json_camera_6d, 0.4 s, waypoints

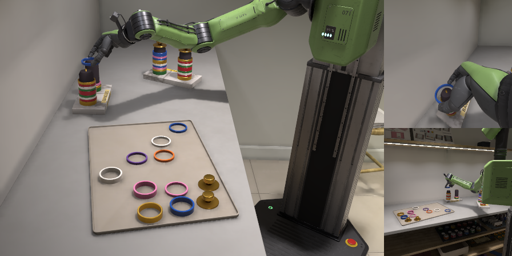R -324 -227 1373, -68 72 15, -33 -48 81, 36, tips 15 11 125, 15 81 126, 6 44 71, -10 40 63. Base. Camera 1450, 5 -88 -47
{"arm": {"position": [-0.324, -0.227, 1.373], "rotation": [-0.658, -0.502, -0.561, -0.330, -0.477, 0.814], "gripper": 0.036, "thumb": [0.015, 0.011, 0.125], "index": [0.015, 0.081, 0.126], "middle": [0.006, 0.044, 0.071], "ring": [-0.010, 0.040, 0.063]}, "base": [0.000, 0.000, 0.000]}

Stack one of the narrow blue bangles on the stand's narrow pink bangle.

{"arm": {"position": [-0.351, -0.274, 1.499], "rotation": [-0.701, -0.660, -0.269, 0.102, -0.466, 0.879], "gripper": 0.033, "thumb": [0.016, 0.013, 0.125], "index": [0.015, 0.079, 0.126], "middle": [0.006, 0.044, 0.071], "ring": [-0.010, 0.040, 0.063]}, "base": [0.000, 0.000, 0.000]}
